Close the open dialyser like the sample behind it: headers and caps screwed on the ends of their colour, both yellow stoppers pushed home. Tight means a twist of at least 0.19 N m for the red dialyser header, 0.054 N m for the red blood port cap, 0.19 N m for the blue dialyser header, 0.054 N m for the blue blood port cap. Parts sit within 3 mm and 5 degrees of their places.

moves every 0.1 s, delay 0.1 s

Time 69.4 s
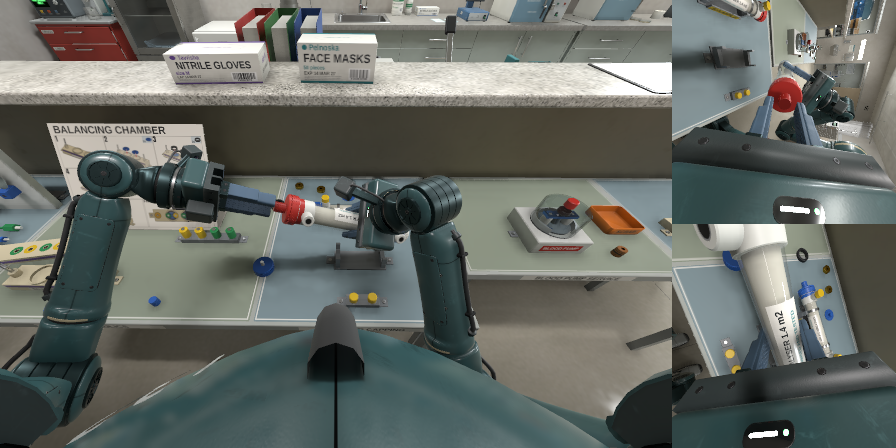C548 R505597335457574552512448585039e548613262 L470578327590542513544413477034e404601263 E500548

R500500499504494495500 L465499498470484506533
R500500500507487491500 L472513502461478508500e481485500
R501499500511479486500 L483523505459474508500
R501499500515472481500 L491528507459471509500
R500500500518467477500 L496528506461469509500
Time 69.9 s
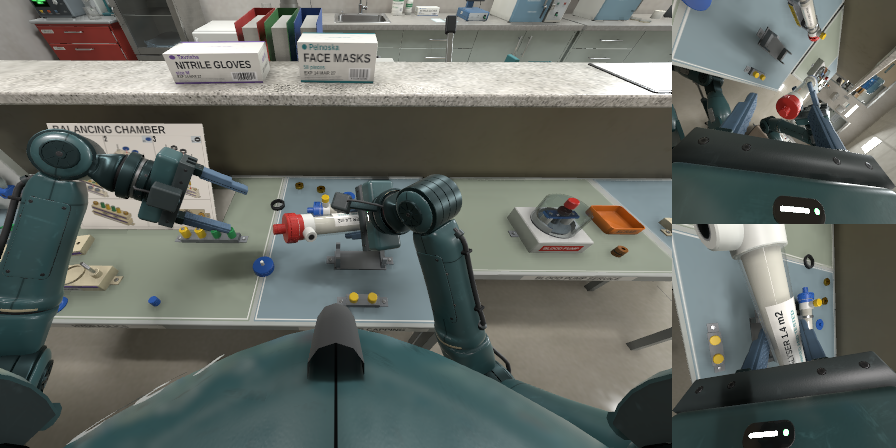C548 R505597335458575552482437576039e554612265 L455583327578562512549429550072e393593263 E500548

R500500500519465476500 L498527506463467510500
R500499500519466476500 L498526506465465510500
R500499500519465476500 L498525506467462510500e506499510
R500500500519465476500 L498525506470460510500e509502510
R501500500519465476500 L498524505472459510500e507500511
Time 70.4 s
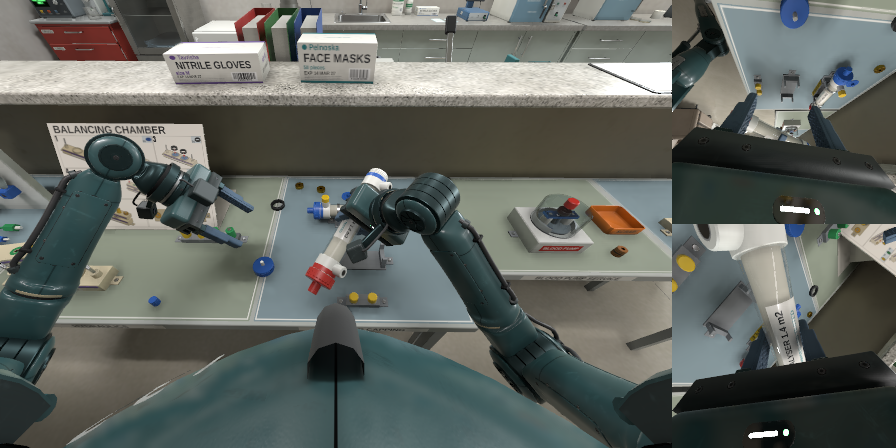C548 R505597335458575552419444515039e573606274 L453598331557582508502489599072e392590268 E500548

R501499499519465476500 L498524505474458511500e502494512
R500499500519465476500 L498524506477457511500e503493512
R500499500519465475500 L497524506479455512500e503493512
R500500500519465476500 L497525506482454512500e507496512
R500500500519465476500 L497526506485453512500e508497512
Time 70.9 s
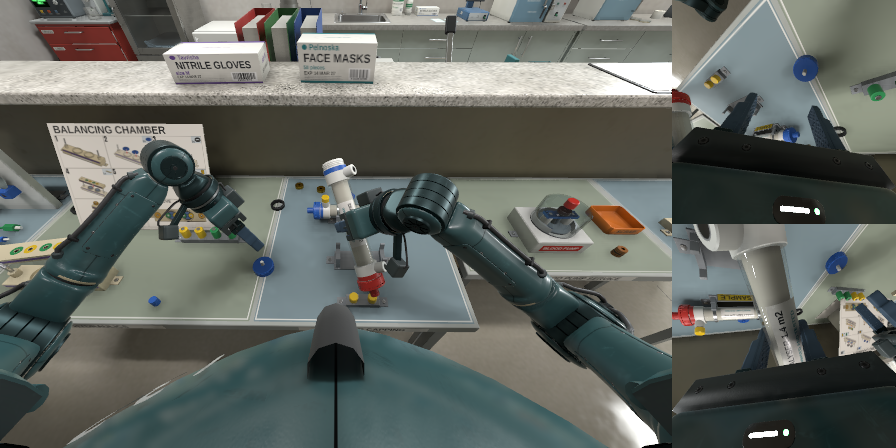C548 R505597335458575552418493443039e587595282 L452611334530595504426520565072e395587274 E500548

R501500499519465476500 L498527506488453512500e512502511
R501499499518466476500 L498528507491454512500e518508509
R500499500517469478500 L498528507493457511500e515504510
R500499500513476484500 L498525506496467509500e510501508
R500499500509484489500 L498519505498477507500
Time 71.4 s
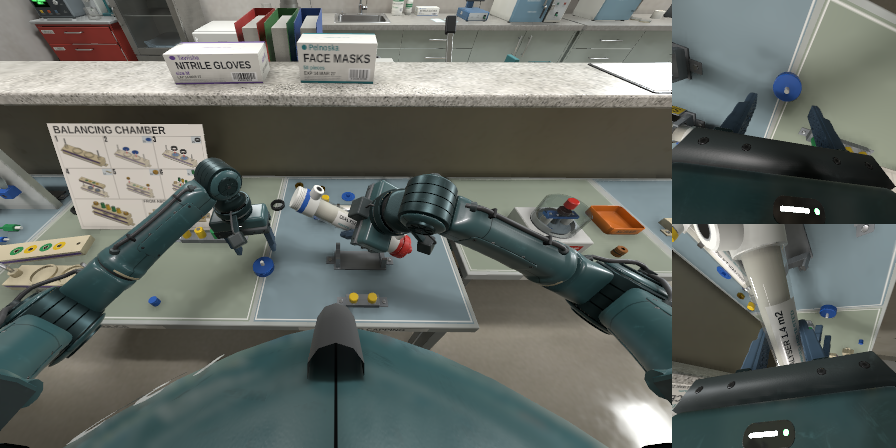C548 R505597335458575551474545414039e596583288 L450627337504600501401504484072e402589280 E500548

R500499500505492494500 L500510503500488503500
hold
L500500499500500500500
hold
L500502500
L500510498
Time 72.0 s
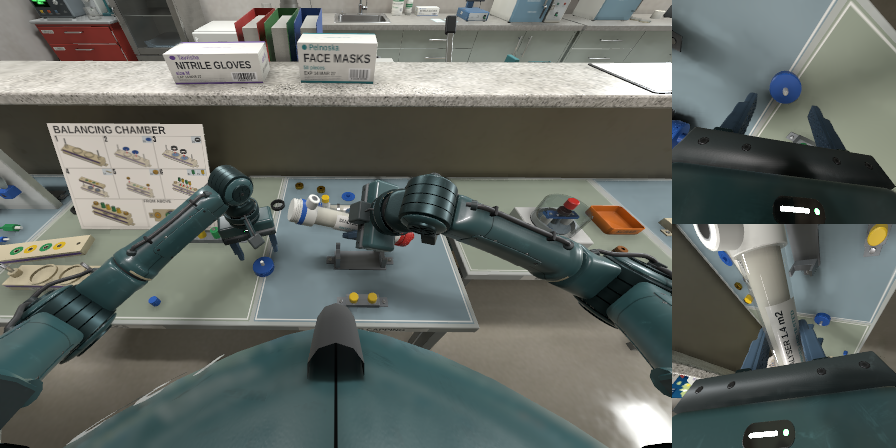C548 R505597335458574552487551415039e597580289 L450631338499600500405499468072e405590281 E500548

L499519496
L499526496
L499528498
L500523499
L500515500
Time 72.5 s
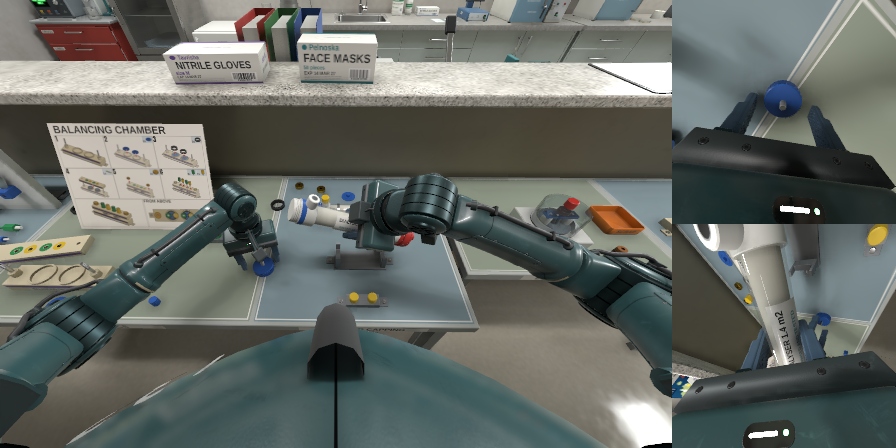C548 R505597335458574552487551415039e597580289 L450641337499600500405499469072e405593278 E500548

L500508500
hold
hold
hold
L501499501500500499500
L501499501500500499496
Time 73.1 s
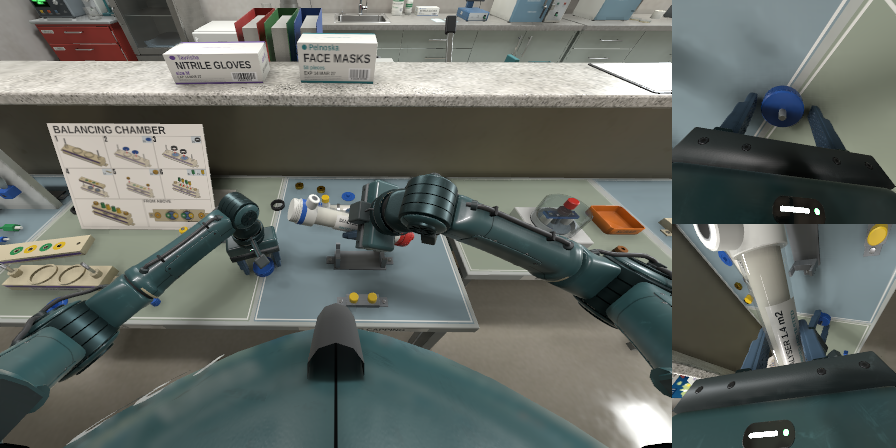C548 R505597335458574552487551415039e597580289 L450646337500600500405500469072e406594277 E500548

L501500501
L501500500500500500496
L500500500
L500500500500500500496
hold
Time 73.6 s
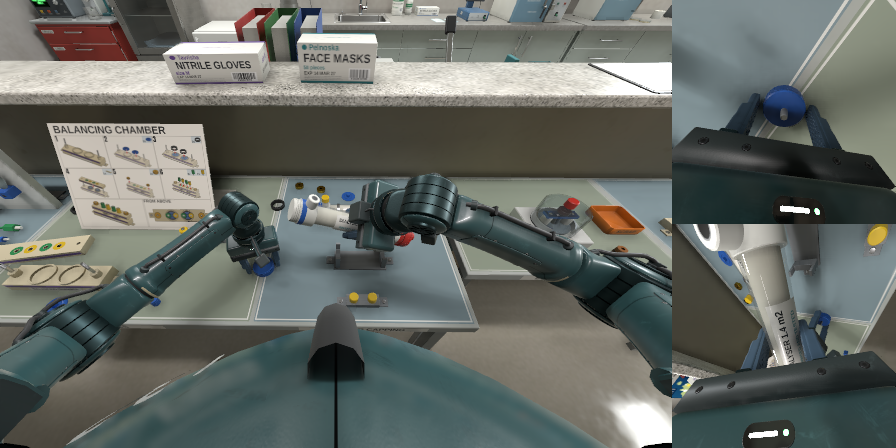C548 R505597335458574552487551415039e597580289 L450646337500600500405500469061e406594277 E500548

L500500500500500500496
hold
L500500500500500500496
hold
L500500500500500500496
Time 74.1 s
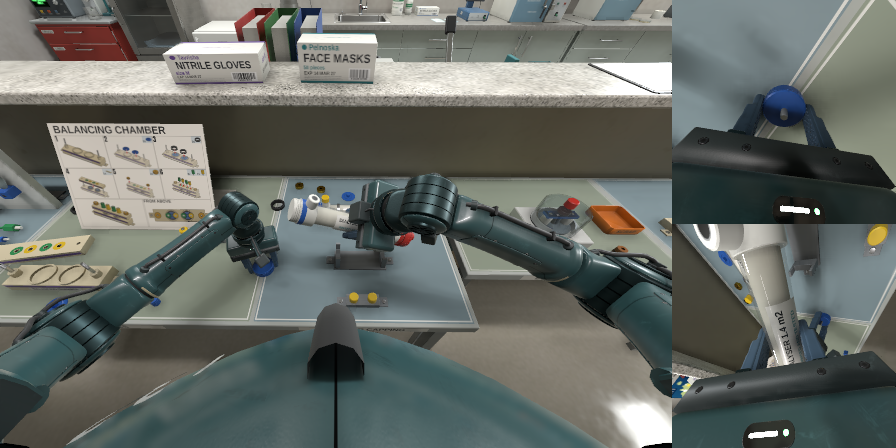C548 R505597335458574552487551415039e597580289 L450646337500600500405500469053e406594277 E500548

hold
L500498500500500500496
L500490500500500500505
L500479500500499499500
L502466499500490493500
L504456498500480487500
L506451495497470480500
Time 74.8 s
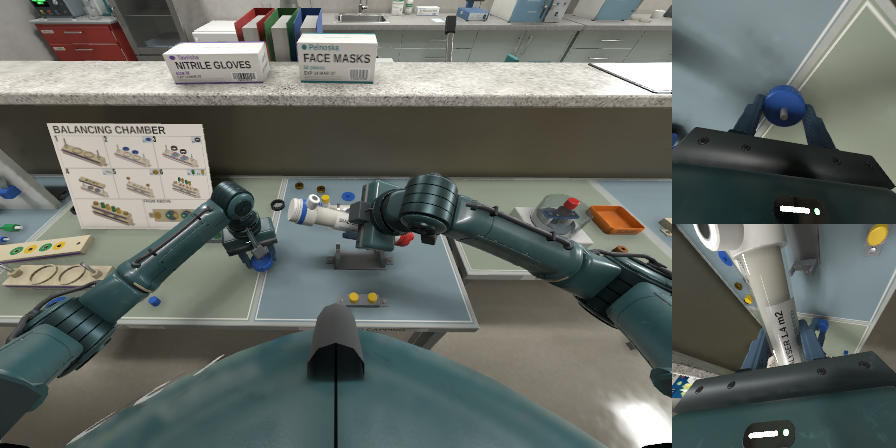C548 R505597335458574552487551415039e597580289 L451637337505600500407505463053e404593277 E500548

L509448494494463475500e490502488
R500500500500500499500 L510449493490461472500e486498488
L510450493486461470500e490502487
R500499499 L510452492482462470500
L510452492478465470500
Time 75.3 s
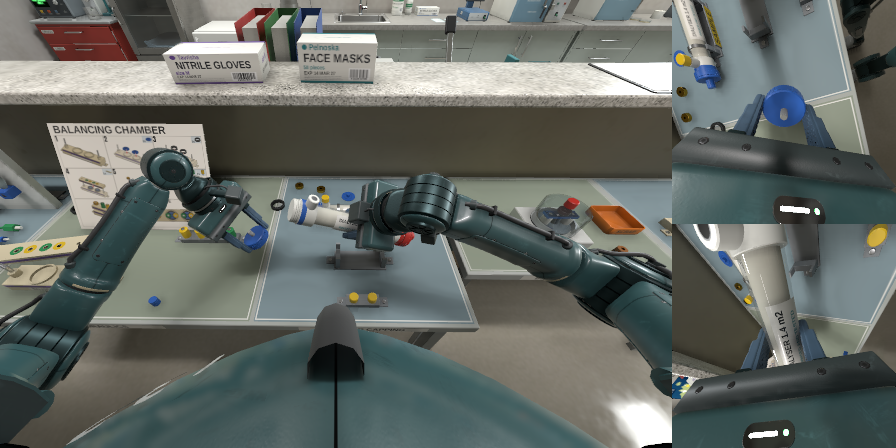C548 R505597335458575552487551415039e597580289 L455608334548588506461527412053e399593271 E500548

L511449492474468469500
L511447491472472469500
L513448491473477472500
L516456493477483477500
L519475497485490484500
